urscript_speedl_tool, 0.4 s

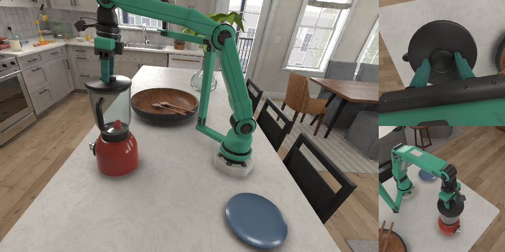R -252 202 635, -12 99 -1, -10 0 99, 51. Camera 585, 4 50 86, 100 -9 0

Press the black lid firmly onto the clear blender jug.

speedl(in_tool([0.001, 0.000, -0.001, 0.00, -0.02, 0.02]), a=5)
rq_move(79)
